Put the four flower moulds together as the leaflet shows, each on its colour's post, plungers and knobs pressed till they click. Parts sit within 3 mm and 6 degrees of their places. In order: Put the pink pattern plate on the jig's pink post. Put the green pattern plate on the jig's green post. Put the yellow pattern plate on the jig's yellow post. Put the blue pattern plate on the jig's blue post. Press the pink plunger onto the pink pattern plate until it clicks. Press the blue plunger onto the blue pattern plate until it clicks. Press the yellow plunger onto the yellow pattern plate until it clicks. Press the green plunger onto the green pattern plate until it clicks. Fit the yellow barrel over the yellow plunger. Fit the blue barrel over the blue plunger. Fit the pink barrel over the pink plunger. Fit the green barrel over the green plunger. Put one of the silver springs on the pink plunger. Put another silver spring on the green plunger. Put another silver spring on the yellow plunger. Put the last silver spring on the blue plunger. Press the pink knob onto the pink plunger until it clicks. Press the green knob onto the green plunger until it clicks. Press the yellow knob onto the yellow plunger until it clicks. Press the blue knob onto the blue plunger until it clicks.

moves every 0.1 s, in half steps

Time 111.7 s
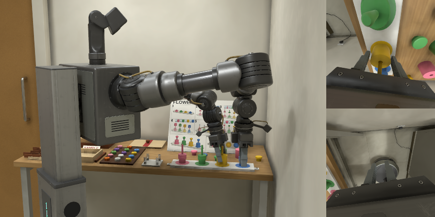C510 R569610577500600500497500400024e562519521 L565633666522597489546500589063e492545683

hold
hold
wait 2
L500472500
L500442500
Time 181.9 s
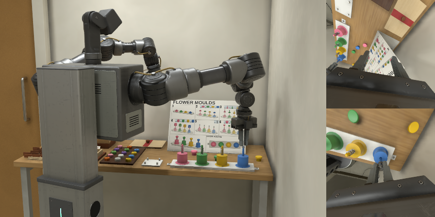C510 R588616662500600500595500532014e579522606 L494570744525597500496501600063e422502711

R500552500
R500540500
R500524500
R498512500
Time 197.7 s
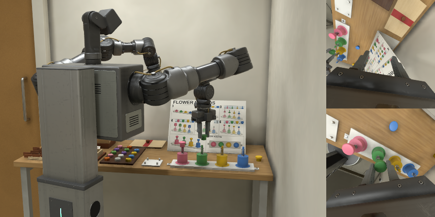C510 R543608672501600500586499550032e572516624 L494570743525597501496500600063e422502711

R490518490
R498514498e499504504
Re500500502
hold
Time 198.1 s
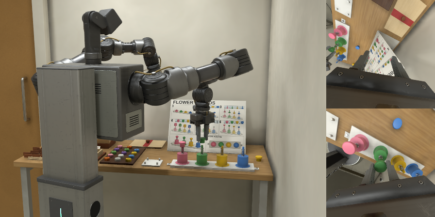C510 R541611670500600500586500550032e572517624 L494570744525597501496500600063e422502711

hold
hold
R500508500
R498518500
R498522500
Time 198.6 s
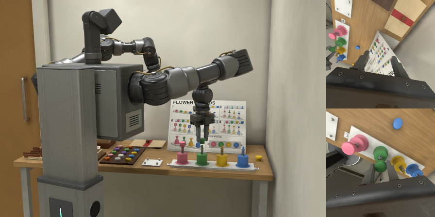C510 R541612670500600500586500550032e572518624 L494570743525597501496500600063e422502711

R500520500
R500512500
hold
hold
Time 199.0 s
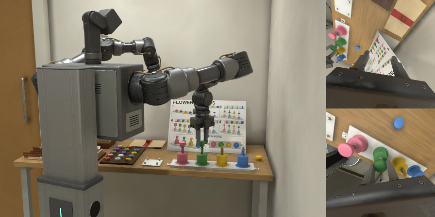C510 R541615670500600500586500550032e572520625 L494570744525597501496500600063e422502711

hold
R500508500
R500516500
R500522500
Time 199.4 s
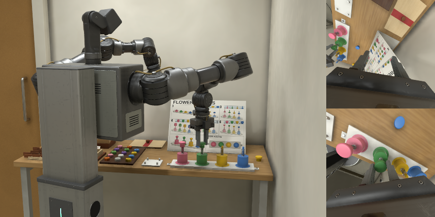C510 R541617670500600500586500550032e572521625 L494570743525597501496500600063e422502711

R500524500
R500532500
R500536500
R500536500
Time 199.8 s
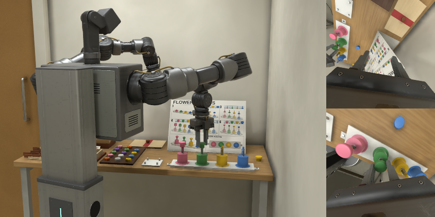C510 R541617670501600500586499550032e572522626 L493569743525597501496500600063e422502712

hold
hold
R500516500
R500498500
R500494500
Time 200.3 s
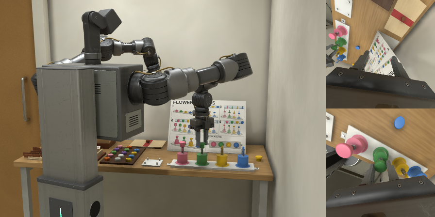C510 R541617671500600500586500550032e572522625 L494570744525597501496500600063e422502711

hold
hold
R498494498 L498496498
hold
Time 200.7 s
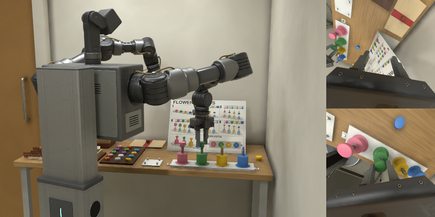C510 R541616670501600500586500550032e572521625 L494570743525597501496500600063e422502711

hold
hold
hold
R498498502 L496500499
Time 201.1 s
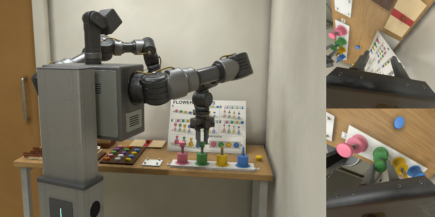C510 R541616670500600500586500550032e572521625 L494570744525597501496500600063e422502711

Re498490502
hold
hold
hold
hold
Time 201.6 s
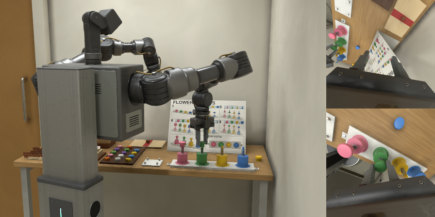C510 R541616671500600500586500550032e572520625 L494570744525597501496500600063e422502711

R500504498
R500506500500500500515
hold
R498502500
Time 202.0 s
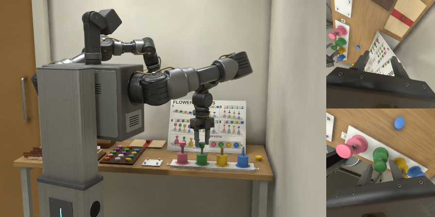C510 R541617671500600500586500550047e572520625 L494570744525597501496500600063e422502711

L500500500
hold
hold
R502470500500498500505
R508440502498494498500
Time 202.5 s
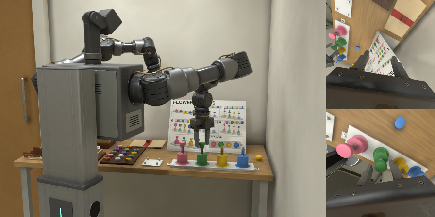C510 R541617670500600500586500550047e572520625 L494570744525597501496500600063e422502711

R535420510495486495500
R568426515489478494500
R598444521486474491500e480450508
R615466525486472489500e473452519
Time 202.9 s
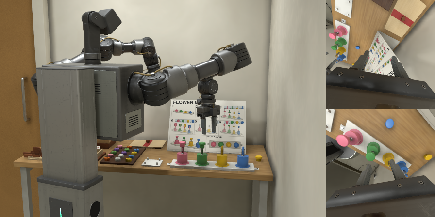C510 R553602673504600494579500561052e570510624 L494570743525597501496500600063e422502711

R621480528488470487500
R625488529488470487500
R625494529488470487500
R623504528489470485500
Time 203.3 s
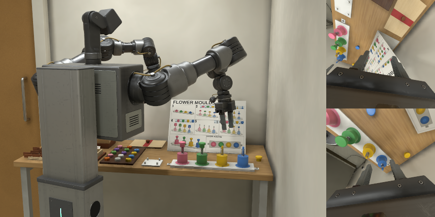C510 R573599678512599489567500574052e565507630 L494570744525597501496500600063e422502711

R622514530491470486500
R620526530491472484500
R616542529491472484500
R607560527492470482500e485588550
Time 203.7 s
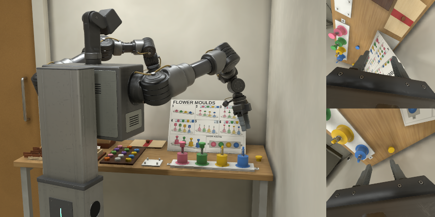C510 R597602684523596486552500585052e560514641 L494570744525597501496500600063e422502711

R589580523494470482500e492600539
R572598517494470482500e494606529
R548604512495472485500e494592519
R529600508497476485500e498574508
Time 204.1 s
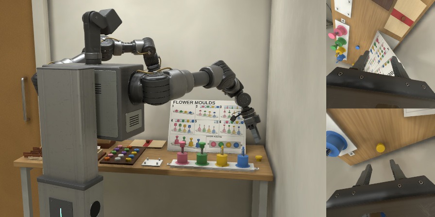C510 R613617688535593487534500594052e558533648 L494570744525597501496500600063e422502711

R513578505498484489500e497554503
R503554503499490494500e498540502
R500530500
R500510500
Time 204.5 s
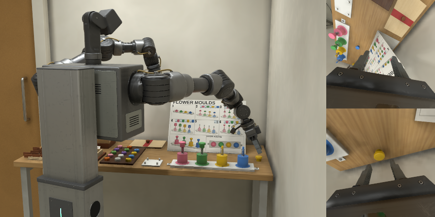C510 R616631689542590490524500597052e557542648 L494570744525597501496500600063e422502711

hold
hold
R498516502
R498534502
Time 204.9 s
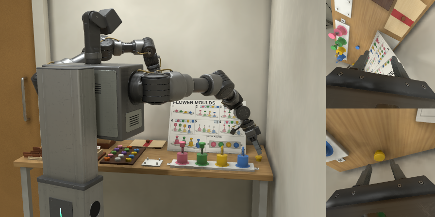C510 R616632689542590490524500597052e557543648 L494570744525597501496500600063e422502711

R498540500
R500532500500500500468
R500520500
R498512500
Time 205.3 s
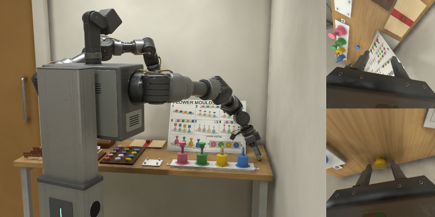C510 R616639689542590489524500597046e555549650 L494570744525597501496500600063e422502711

hold
hold
R500502500
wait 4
R498472500
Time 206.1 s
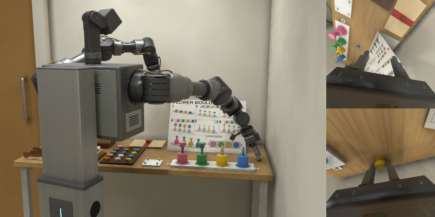C510 R615639689542590490524500597032e555549650 L494570744525597501496500600063e422502711

R496440499
R491404496500500498500
R480392490
R461392481
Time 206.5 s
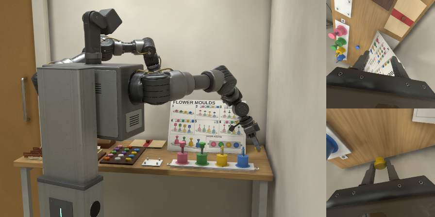C510 R614624688543590490524499597032e560534646 L494570744525597501496500600063e422502711

R444400474
R426422464
R411442456
R398468450
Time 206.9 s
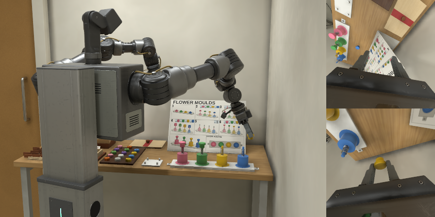C510 R601608682543590490524499597032e565517636 L494570744525597501496500600063e422502711

R394484449
R394496451
R397502453e497480493
R407504457e487472505
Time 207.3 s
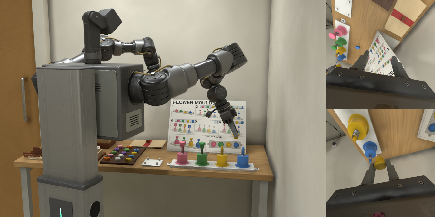C510 R583606674543590491524499597032e566512631 L494570744525597501496500600063e422502711

R419506460e481470512
R433508467e485480513
R448512475
R470516487
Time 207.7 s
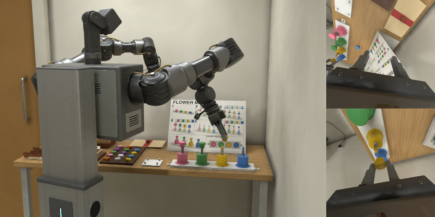C510 R567607666543590490524499597032e563508633 L494570744525597501496500600063e422502711

R489518496
R498514500
hold
hold
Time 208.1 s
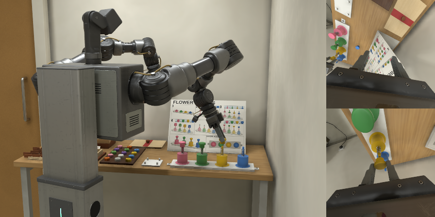C510 R566610665543590490524500597032e563510635 L494570744525597501496500600063e422502711

hold
R500508500
R500518500
R500524500
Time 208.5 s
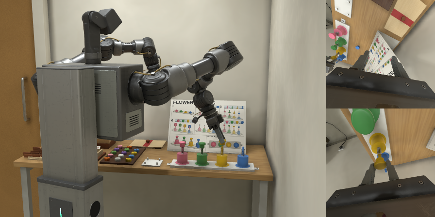C510 R566611665543590490524500597032e563511635 L494570744525597501496500600063e422502711

R500520500
R500512500
hold
hold
hold
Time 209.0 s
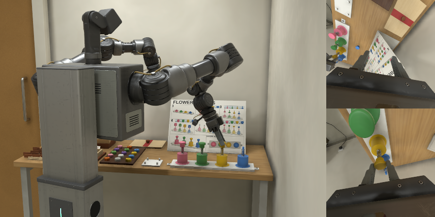C510 R566614665543590490524500597032e563513636 L494570744525597501496500600063e422502711

hold
R500506500
R500514500
R500522498
R502524498
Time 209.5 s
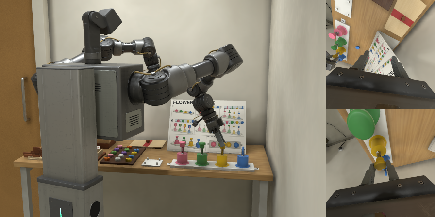C510 R566615665543590490524500597032e563514636 L494570743525597501496500600063e422502711

R504528499
R507534497
R507534497
hold
